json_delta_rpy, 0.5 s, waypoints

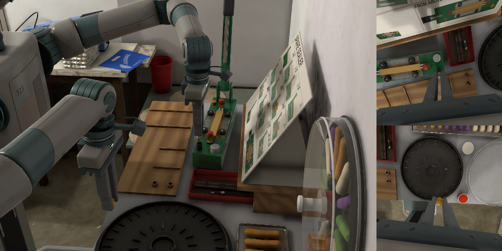R 415 -302 195, 0 0 -100, -12 -99 0, 20. L 577 95 132, 0 0 -100, -13 -99 0, 8. Base. Camera 689 -1047 870, -10 84 -53, 99 10 -3

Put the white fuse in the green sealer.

{"right": {"position": {"x": 0.0, "y": -0.1, "z": 0.0}, "rotation": {"roll": -0.1, "pitch": 0.0, "yaw": 0.0}, "grip": 0.07}, "left": {"position": {"x": 2.2, "y": 1.2, "z": -2.5}, "rotation": {"roll": 0.2, "pitch": -0.3, "yaw": 0.1}, "grip": 0.05}}
